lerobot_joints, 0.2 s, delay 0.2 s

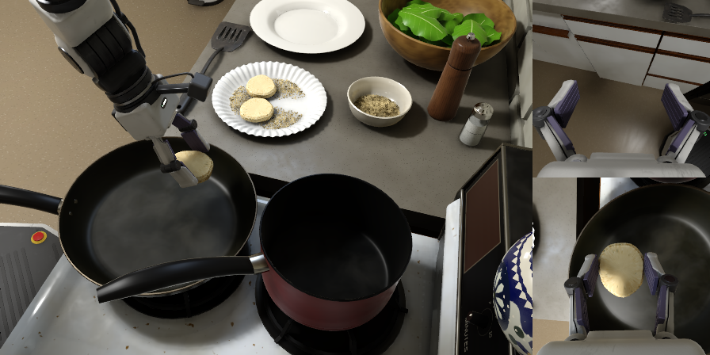R joints 125 33 116 -137 -32 -37, 523 -457 122, 36 -28 -89, -63 -78 -1, 56. L joints 132 32 120 133 -31 -17, 593 296 221, 69 -38 -62, -54 -84 -8, 96. Torso joints 845. Camera 382 -922 647, 32 56 -76, 88 -48 2
{"right_j1.pos": 125.4, "right_j2.pos": 33.4, "right_j3.pos": 115.9, "right_j4.pos": -137.4, "right_j5.pos": -31.6, "right_j6.pos": -37.0, "right_grip.pos": 58, "left_j1.pos": 131.8, "left_j2.pos": 31.9, "left_j3.pos": 119.6, "left_j4.pos": 133.0, "left_j5.pos": -31.2, "left_j6.pos": -16.9, "left_grip.pos": 100, "t1.pos": 845.0}

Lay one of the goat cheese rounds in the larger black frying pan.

{"right_j1.pos": 126.7, "right_j2.pos": 54.4, "right_j3.pos": 122.1, "right_j4.pos": -145.5, "right_j5.pos": -42.5, "right_j6.pos": -47.0, "right_grip.pos": 56, "left_j1.pos": 131.7, "left_j2.pos": 31.7, "left_j3.pos": 119.4, "left_j4.pos": 133.0, "left_j5.pos": -31.1, "left_j6.pos": -16.8, "left_grip.pos": 100, "t1.pos": 844.9}
